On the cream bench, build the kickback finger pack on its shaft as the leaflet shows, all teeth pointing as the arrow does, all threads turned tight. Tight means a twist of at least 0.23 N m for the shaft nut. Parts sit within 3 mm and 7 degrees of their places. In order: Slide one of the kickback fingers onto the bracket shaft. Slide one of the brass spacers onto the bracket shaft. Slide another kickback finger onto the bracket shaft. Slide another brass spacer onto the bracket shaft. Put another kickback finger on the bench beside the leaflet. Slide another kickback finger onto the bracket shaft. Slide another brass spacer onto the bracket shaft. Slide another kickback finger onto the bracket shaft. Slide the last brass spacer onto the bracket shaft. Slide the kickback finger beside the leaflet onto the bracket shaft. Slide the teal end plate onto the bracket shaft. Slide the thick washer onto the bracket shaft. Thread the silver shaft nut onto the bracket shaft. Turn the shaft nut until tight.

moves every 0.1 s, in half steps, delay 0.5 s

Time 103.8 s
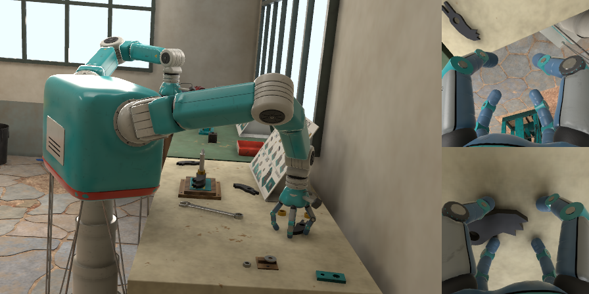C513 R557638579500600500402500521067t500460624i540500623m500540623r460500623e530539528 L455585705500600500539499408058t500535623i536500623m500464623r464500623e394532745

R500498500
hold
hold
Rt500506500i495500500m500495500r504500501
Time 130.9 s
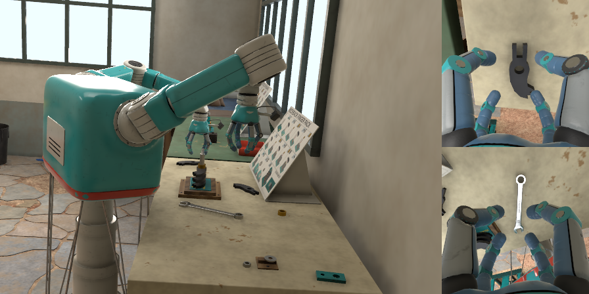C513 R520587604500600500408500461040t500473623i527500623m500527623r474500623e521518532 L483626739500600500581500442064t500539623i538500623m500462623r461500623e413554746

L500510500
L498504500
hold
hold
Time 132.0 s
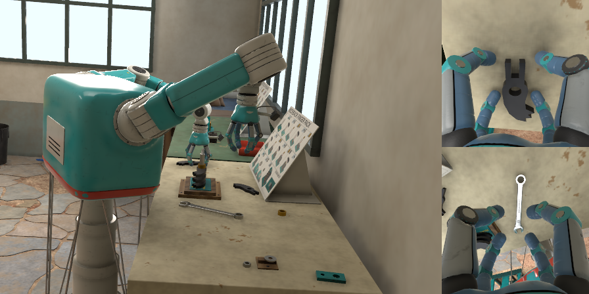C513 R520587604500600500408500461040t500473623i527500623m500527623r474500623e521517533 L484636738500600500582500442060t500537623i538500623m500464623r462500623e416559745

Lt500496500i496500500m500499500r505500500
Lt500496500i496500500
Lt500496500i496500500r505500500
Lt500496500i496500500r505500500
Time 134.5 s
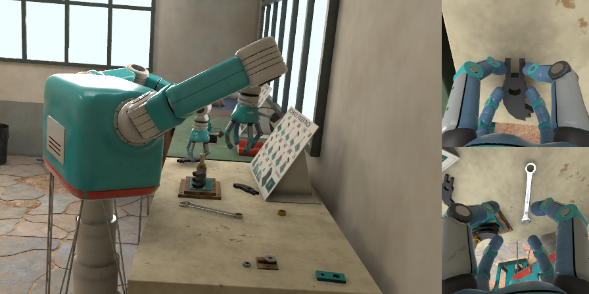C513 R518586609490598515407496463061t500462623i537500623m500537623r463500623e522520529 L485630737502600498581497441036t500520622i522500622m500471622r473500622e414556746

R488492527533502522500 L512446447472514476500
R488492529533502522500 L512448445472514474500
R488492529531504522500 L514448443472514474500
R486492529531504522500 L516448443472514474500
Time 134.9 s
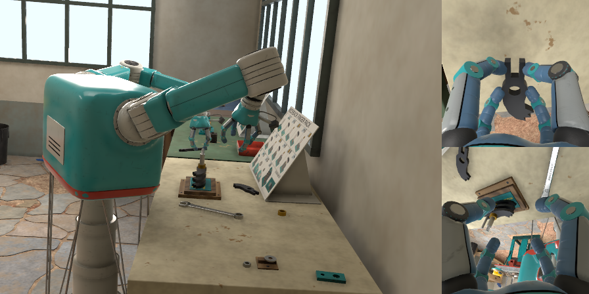C513 R515584616476589538407490464066t500460623i539500623m500540623r461500623e522526524 L487616727515596478573474436036t500520622i522500622m500471622r473500622e408553747

R486494529533502522500 L516448443472514472500
R488494527532502524500 L514450443472512470500
R488494529530502524500 L514452441474510470500e490516503
R488494529531502522500 L514452441474510470500
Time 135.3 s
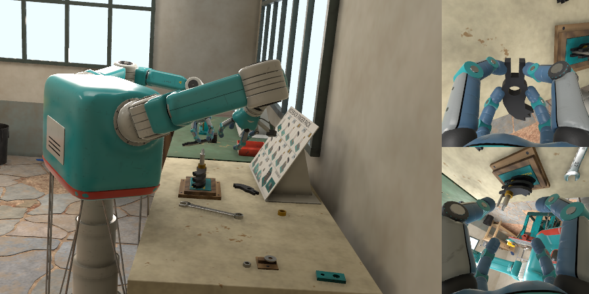C513 R513583624463572558409483463066t500460623i539500623m500540623r461500623e524531521 L491605715529585456559448437036t500520622i522500622m500471622r473500622e403555749

R488494529533502522500 L514450441474510470500
R486494529532502524500 L514452441476510468500
R486496531530500524500 L516454441476508468500
R486494531530500524500 L516454439474506468500
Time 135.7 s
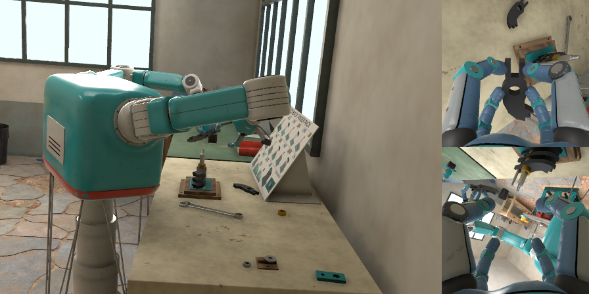C513 R510581631453550573412475460066t500460623i539500623m500540623r461500623e526540520 L494594702540567438539426446036t500520622i522500622m500471622r473500622e401559749

R486494533529500522500 L516452439474506468500
R486494533527500520500 L514452439476506468500
R491494521517500511500 L514454439478504468500
L514454439478502468500
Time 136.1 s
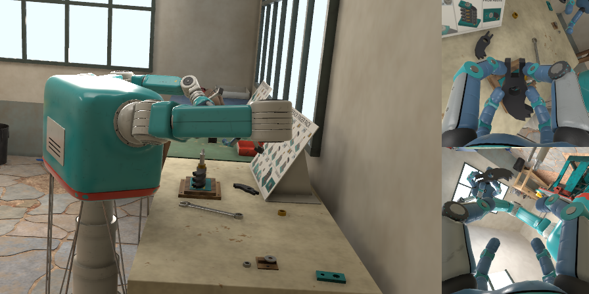C513 R507580637448523582416470455066t500460623i539500623m500540623r461500623e530554522 L498584689549544424517410459036t500520622i522500622m500471622r473500622e402566749

L514456445482502475500
L509464453487500483500
L506478472495500492500
hold
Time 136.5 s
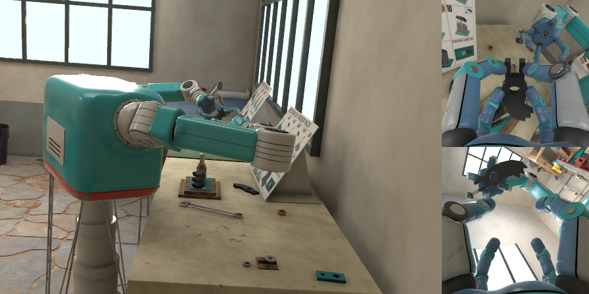C513 R505579644446500584420467449066t500460623i539500623m500540623r461500623e533570526 L502574676553517417493403475036t500520622i522500622m500471622r473500622e407576747

hold
L498498500498500500500
hold
hold
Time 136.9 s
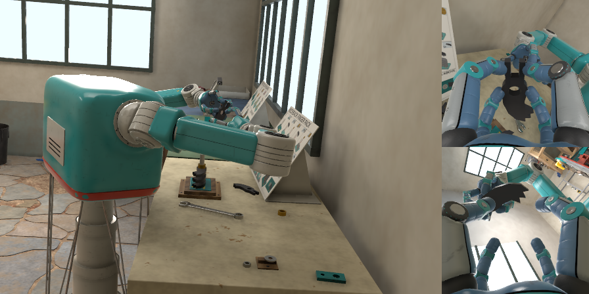C513 R505578644446500584420467449066t500460623i539500623m500540623r461500623e533570526 L504566667554502416480403485036t500520622i522500622m500471622r473500622e413582744

R481508519500500502500
R465518538
R459520549 L498496500
R459514549500500502500
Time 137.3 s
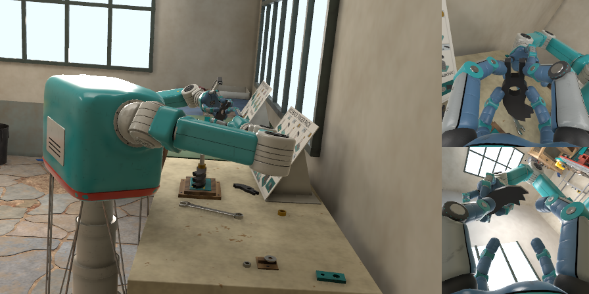C513 R505579644446500584420467449066t500460623i539500623m500540623r461500623e533570526 L505567667554501416480403486036t500520622i522500622m500471622r473500622e413583744

R465508542
R476502530
R489498517
hold
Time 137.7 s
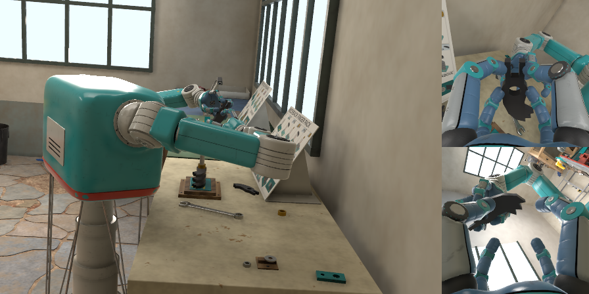C513 R499582651446500584421466449066t500460623i539500623m500540623r461500623e535574533 L505567667554501416480403486036t500520622i522500622m500471622r473500622e413583744

R498498498
hold
R498496498t500504500i496500500m500496500r504500500
R500494500t500505500m500495500r505500500
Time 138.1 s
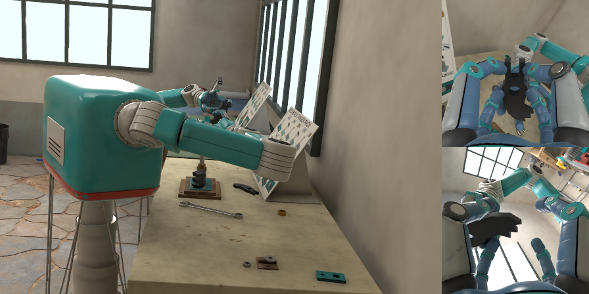C513 R494583658446499584421466449066t500460623i539500623m500540623r461500623e536577541 L504566667554501416480403486036t500520622i522500622m500471622r473500622e413583744

R500492500t500505500i496500500
R500490500t500505500i496500500m500495500r505500500
R500490500t500505500i496500500m500495500r504500500
R500490500t500505500i496500500m500495500r504500500
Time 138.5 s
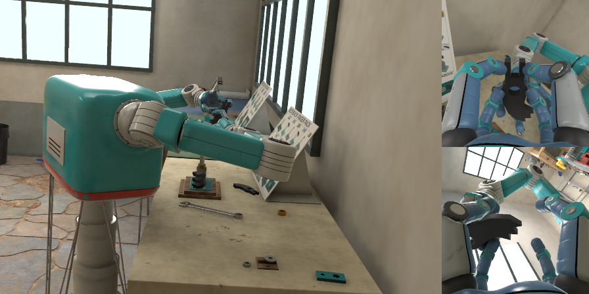C513 R494583658446499584421466449065t500461623i539500623m500539623r461500623e536577541 L504566667554501416480403486036t500520622i522500622m500471622r473500622e413583744

R500492500t500499500i496500500m500495500r504500500
Ri496500500m500495500r504500500 Lt500486493i477501488m499523490r525501489
R498494498i496500500m500495500r504500500 Li477501488m499523490r525501489
Ri496500500m500495500r504500500 Li477501488m499523490r525501489
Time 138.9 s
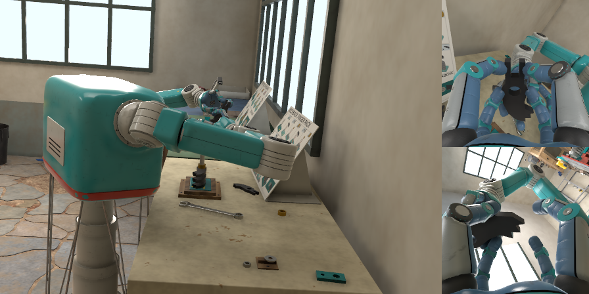C513 R494582658446499584421465449053t500467623i534500623m500533623r467500623e536576542 L504566667554501416480403486036t500520622i522500622m500471622r473500622e413583744

Ri496500500m500495500r504500500 Li477501488m499523490r525501489
Ri496500500m500495500r504500500 Li477501488m499523490r525501488
Ri496500500m500495500r504500500 Li477501488m499523490r525501488
Ri496500500m500495500r504500500 Li477501488m499523490r525501489
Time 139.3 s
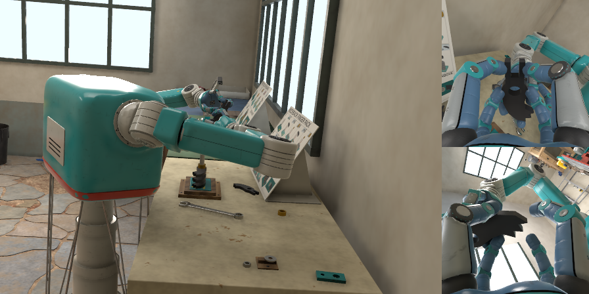C513 R494581658446499584421465449049t500465623i530500623m500528623r471500623e536575542 L504566667554501416480403486036t500520622i522500622m500471622r473500622e413583744

Ri496500500m500495500r504500500 Li477501488m499523490r525501489
Ri496500500m500495500r504500500 Li477501488m499523490r525501489
Ri496500500m500495500r505500500 Li477501488m499523490r525501488
Ri501500500m500495500r505500500 Li477501488m499523490r525501488
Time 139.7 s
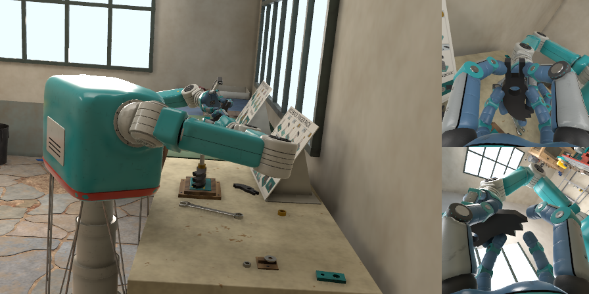C513 R494581658446499584421465449044t500465623i525500623m500522623r476500623e536575542 L504566667554501416480403486036t500520622i522500622m500471622r473500622e413583744

Rm500495500r505500500 Li477501488m499523490r525502489
Rm500495500r506500500 Li477502488m499523490r525502489
Rm500495500r507500499 Li477502488m499523490r525502489
Rm500494500r507500499 Li477502488m499523490r525502488
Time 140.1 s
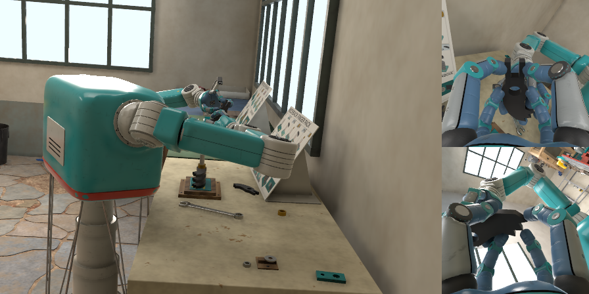C513 R494581658446499584421465449039t500465623i522500623m500517623r479500623e536575542 L504566667554501416480403486036t500520622i522500622m500471622r473500622e413583744

Rm500494500r502500499 Li477502488m499524490r525502488
Ri498500500m500498499r505500498 Li477502488m499524490r525502489
Rt500511497i487500495m500488492r516500492 Li477502488m499524490r525502489
Rt500519493i476500488m500478483r527500484 Li477502488m499524490r525502489
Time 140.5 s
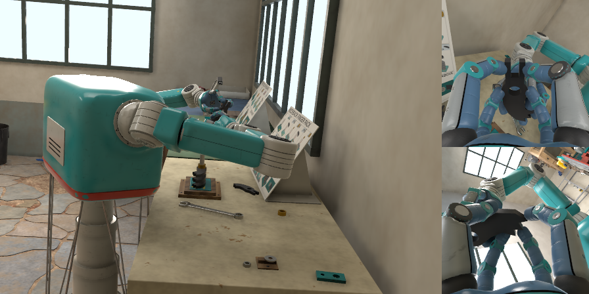C513 R494581658446499584421465449034t500464624i524500623m500512624r482500624e536575542 L504566667554501416480403486036t500520622i522500622m500471622r473500622e413583744

Rt500525491i471500483m500472478r532500478 Li477502488m499524490r525502489
Rm500474480 Li477502488m499524490r525502488
Rt500523491m500475481 Li477502488m499524490r525502488
Li477502488m499524489r525502488
Ri472499484r530499479 Li477502488m499524489r525502488
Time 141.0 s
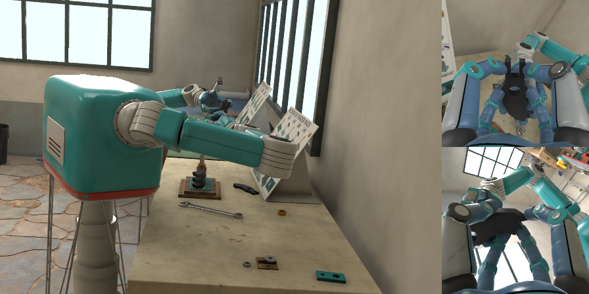C513 R494581658446499584421465449030t500465623i522500623m500508623r484500624e536575542 L504566667554501416479403485036t500520622i522500622m500471622r473500622e413583744

Li477502488m499524489r525502488
Li477502488m499524490r525502488
L498498500500500500500t500493497i488501495m499513496r513501495
Lt500501500i499500500m500501500r501500500
Lt500501500i501500500m500499500r499500500
Ri472499484m500476482r530499479 Lt500502500i502500500m500498500r498500500
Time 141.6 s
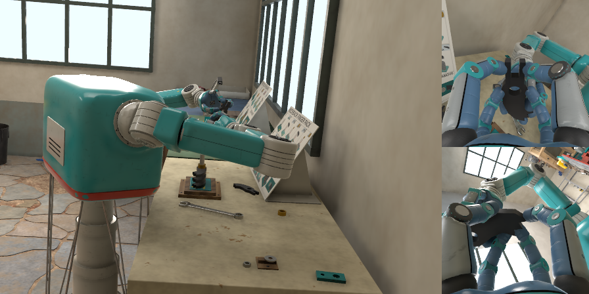C513 R494581658446499584421465449027t500466623i522500622m500507622r485500623e536575542 L504566667554501416479403485036t500520622i522500622m500471622r473500622e413583744

Ri472499484r530499479 Lt500503500i503500500m500497500r497500500
Ri472498484r530498479 Lt500511500i510500500m500492500r492500500
Ri472498484r530498479 Lt500514500i512500500m500491500r491500500
Ri472498483r530498479 Lt500510500i509500500m500495500r495500500
Ri472498483r530498479 Lt500504500m500500501r499500500
Ri472498483r530498479 Lm500503500r502500500
Ri472498484m500477483r530498479 Li501500501m500503500
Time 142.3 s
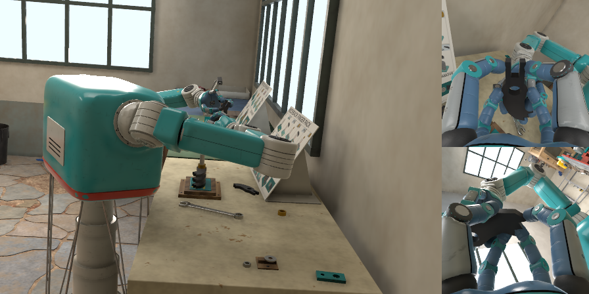C513 R494581658446499584421465449027t500466623i522500622m500507622r485500623e536575542 L504566667554501416479403485044t500525622i525500622m500468623r469500623e413583744

Ri472498484r530498479 Lr501500500
Ri472498484r530498479
Ri472498484r530498479 Lt500500501
R503498490i472497484r530498479 L491496507
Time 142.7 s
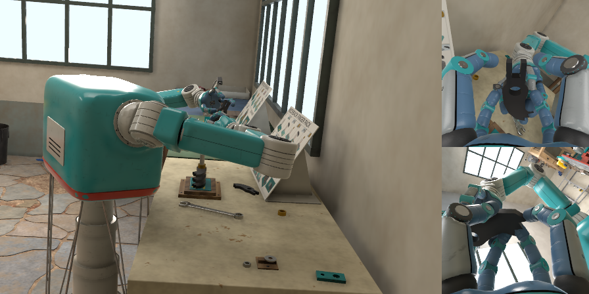C513 R494581658446499584421465449027t500466623i522500622m500507622r485500623e536575542 L504567667554501416479403485059t500536623i535500623m500464623r464500623e413583744

R512498477i472497484r530497479 L482496523
R516496465494500496500i472497483r530497479 L471496540504500502500
R513494461485500489500i472497483r530497479 L461496551510500505500
R502494466475500482500i472497483r530497479 L459498549515500511500
R485494477471500480500i472497483r530497479 L461502540523500518500
R475494486469502480500i472497484r530497479 L464504532529500520500e465420518
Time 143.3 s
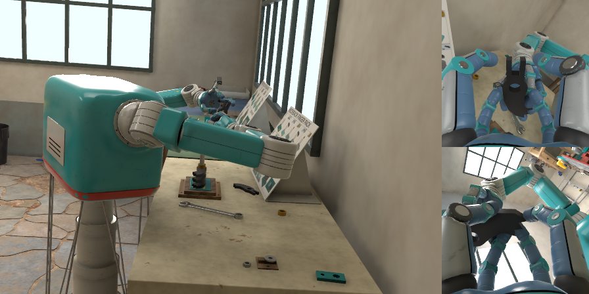C513 R496581656446499584421465449027t500466623i522500622m500507622r485500623e536575539 L503566669554501416479403485059t500536623i536500623m500464623r464500623e410583744

R468496494467502480500i472497484r530497479 L464506528531500522500
R466494498467500478500i472497484m500477484r530497479 L464506526531500522500
R466494502467500478500i472497484r530497479 L466506524531500522500
R468496504467502478500i472496484r530497479 L464508522531500522500
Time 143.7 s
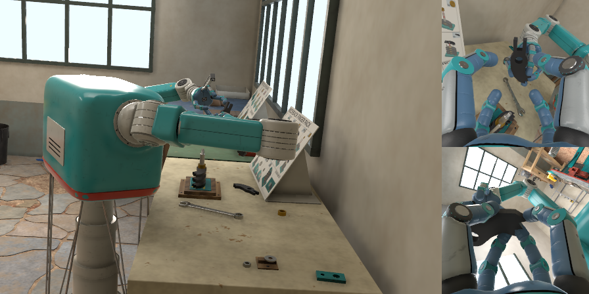C513 R496582649447519583417466455027t500466623i522500622m500507622r485500623e535557534 L495567679553515417487404475059t500536623i536500623m500464623r464500623e400575749

R468498504467502478500i472496484r530497479 L464510522531498522500
R466498504467500478500i472496484r530496479 L464510522531498520500
R466500506467500478500i472496484m500478484r530496479e417392575 L464508522531500520500
R468502506467500478500i472496484r530496479e407404578 L465508520531500522500
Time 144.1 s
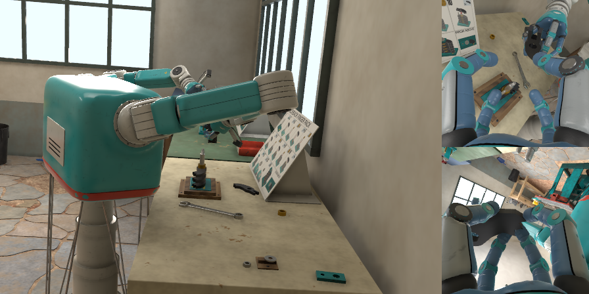C513 R490582648453546575412470463027t500466623i522500622m500507622r485500623e530530542 L488570685549542423502412453059t500536624i536500623m500464623r464500623e394560750

R470506506467500478500i472496484r530496479e401420576 L465510520531498522500
R472508506469502478500i472496483r530496479 L465512520531498520500
R472510506469502478500t500523491i472496483r530496479 L465512518531498520500
R472512506467500478500t500517494i479496489m500486491r524496486 L465512518531498522500
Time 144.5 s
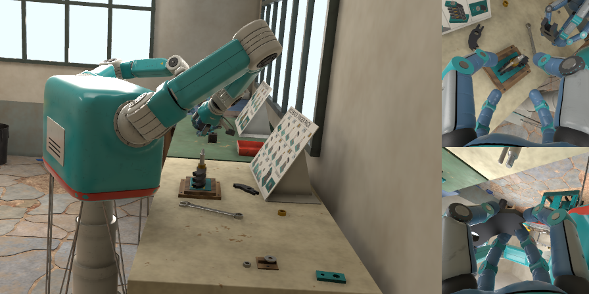C513 R484584649463570561407476471027t500466623i522500622m500507622r485500623e515505557 L480573690541565436516426435059t500536624i536500623m500464623r464500623e391551750

R476516504467500480500i480496490m500487492r523496486 L465510518531498522500
R480520505467500480500i480496490r523496486 L465512518531498520500
R484524505467502478500t500518494i479496490r523496486e430504565 L465512516531500520500
R486526505469502478500i479496490r523496486e448514561 L465512518531500522500
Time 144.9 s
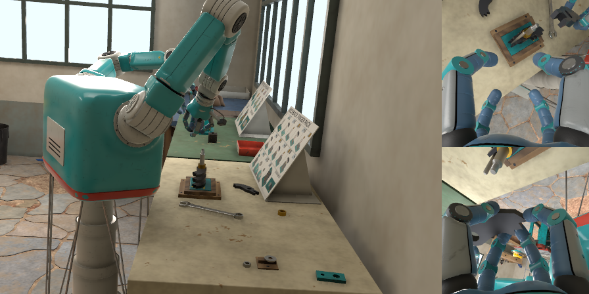C513 R479587650477588542404486477027t500466623i522500622m500507622r485500623e494491573 L473577695530583453527446420059t500536624i536500623m500464623r464500623e391544749

R492530503471500480500i479496490r523496486e458522559 L467512518533498520500
R496524502477500486500i479496490r524496486e471520546 L465514518531498518500
R496510502i479495490r524496486e486510523 L463514518527498518500
R498500500498500498500i479495490r524496486e498502504 L471510514519498513500
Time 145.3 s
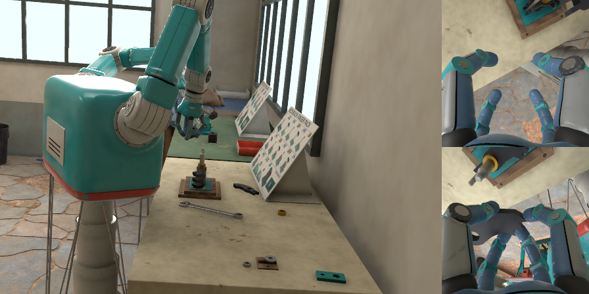C513 R475592650492598518402496480028t500466623i522500622m500507622r484500624e475488588 L465581699516595474535470411059t500536624i536500623m500464623r464500623e393540747

Ri480495490r524495486 L486504505
Ri480495490r524495486
Ri480495490r524495486
Ri480495490r524495486
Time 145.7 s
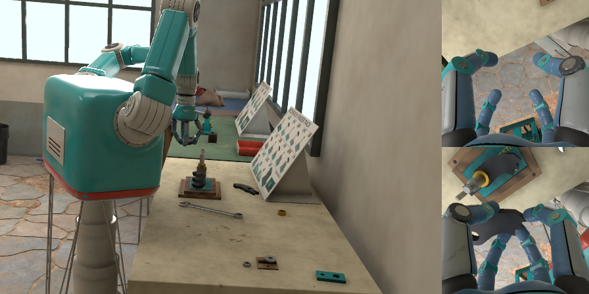C513 R474597651502600502402502480028t500466623i522500622m500507622r484500624e469492597 L457584704503600496539496408059t500536624i536500623m500464623r464500623e395537746

Ri480495490r524495486
Ri480495490r524495485
R498494500i480495490m500487492r524495485 L500498498
Ri480495490r524495485
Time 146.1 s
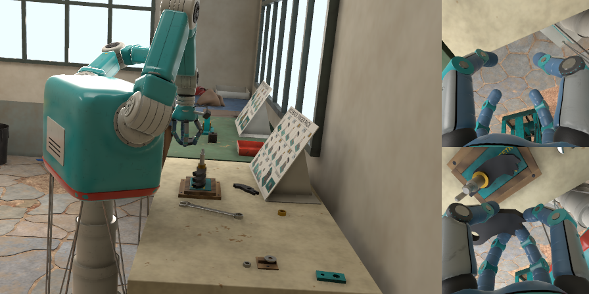C513 R474598650502600502402503480028t500466623i522500622m500507622r484500624e469492597 L455585705500600500539500408059t500536624i536500623m500464623r464500623e395537746

Ri480495490r524495485
Ri480495490r524495485
Ri480495490r524495485 L498498500
R502496498i480495490r524495486
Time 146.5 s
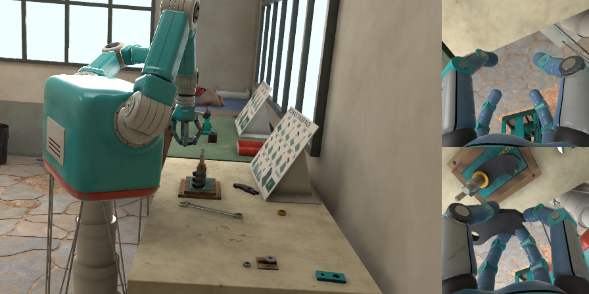C513 R474597650502600502402503480028t500466623i522500622m500507622r484500624e469492597 L455585705500600500539500408059t500536624i536500623m500464623r464500623e395537746

R519496489502500500500i480495490m500487493r524495486e523498489
R535498480504502500500i480495490r524495485e543496479
R546498475506502500500t500519493i480495490r524495485e552496471
R546498475506502500500i480495490r524495485e550500471
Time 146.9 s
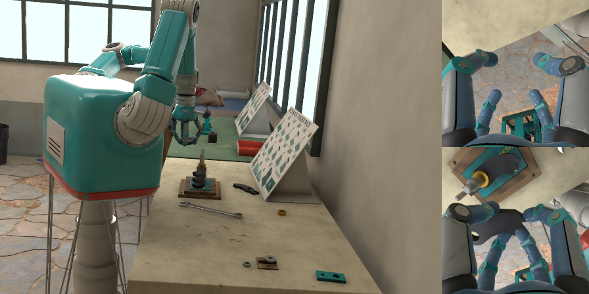C513 R474597651502600502402503480028t500466623i522500622m500507622r484500624e469492597 L455585705500600500539500408059t500536624i536500623m500464623r464500623e396537746

R531506482i480495490r524495485e539504483
R517514491i480495490r524495485e524508498
R506518498i480495490r524495485e515510509
R500518500i480495490r524495485e511510511
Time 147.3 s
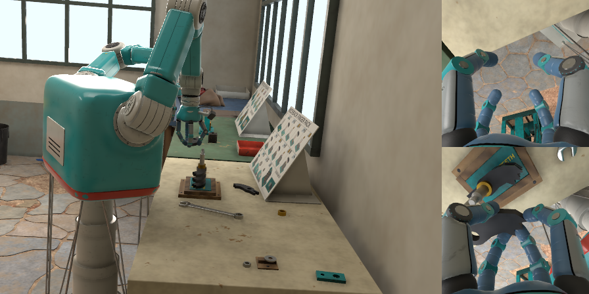C513 R481597647502600505402503481028t500466623i522500622m500508623r484500624e477492593 L456585705500600500539500408059t500536624i536500623m500464623r464500623e395537746

R498518498i480495490r524495485
R498518498i480495490r524495485
R498516500i480495490r524495485
R498514500i480495490r524495485
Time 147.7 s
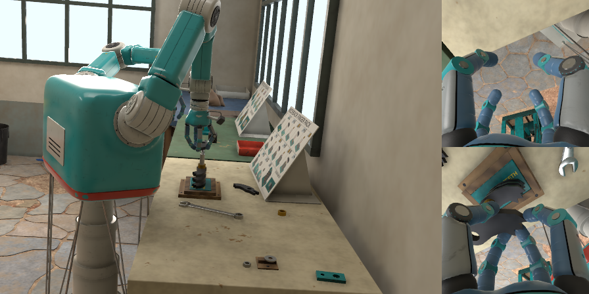C513 R486600645501600506402502481028t500466623i522500622m500508623r484500624e483493592 L455585705500600500539500408059t500536624i536500623m500464623r464500623e395537746

R500514500i480495490r524495485
R500516500i480495490r524495485
R498524500i480495490r524495485
R500534500t500520493i478494489m500486492r525495485
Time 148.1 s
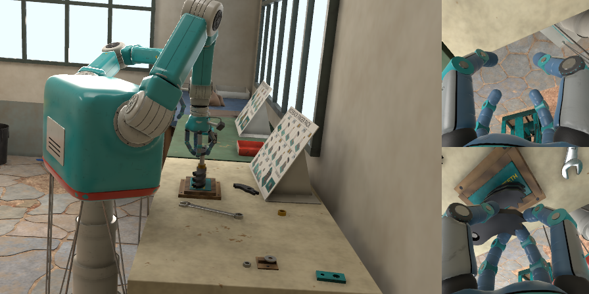C513 R485605645501600506402502481028t500466623i522500622m500508623r484500624e484495595 L455585705500600500539500408059t500536624i536500623m500464623r464500623e395537746

R500532500t500519494i479494490m500488493r524495486
R500524500i479494490r524495486
R500512500t500521492i477494488m500484490r527495483
Rt500519493i479494490m500488493r524495485
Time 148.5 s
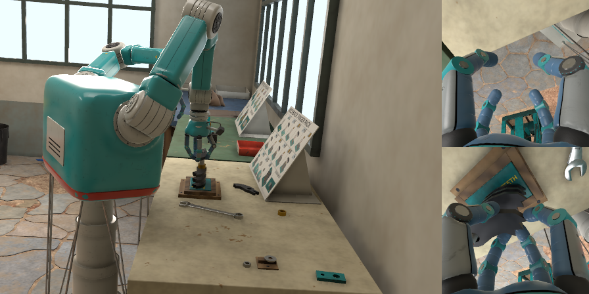C513 R485610645501600506402503481028t500466623i522500622m500508623r484500624e484497598 L455585705500600500539500408059t500536624i536500623m500464623r464500623e395537746

Rt500521492i477494488m500485491r527495483
Rt500523491i474495486m500482488r529495480
Rt500518493i479498489m500485490r524496485
Rt500506498i492498497m500495497r509498496
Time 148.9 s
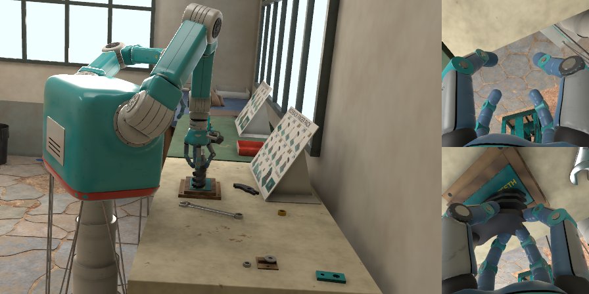C513 R485616645501600506402502481028t500466623i522500622m500508623r484500624e484501602 L455585705500600500539500408059t500536624i536500623m500464623r464500623e395537746

Rt500499500i501500500m500501500r499500500
Rt500498500i502500500m500502500r498500500
Rt500497500i503500500m500503500r497500500
Rt500497500i503500500m500504500r496500500
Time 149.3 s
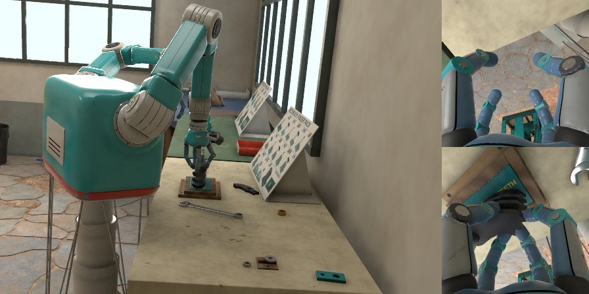C513 R485616645501600506402502481028t500466623i522500622m500507622r484500624e484501602 L455585705500600500539500408059t500536624i536500623m500464623r464500623e395537746

Rt500488500i514500500m500523500r478500499
Rt500488500i516500500m500537498r471500497
Rt500493500i512500500m500529499r474500497
Rt500501500m500515500r490500499
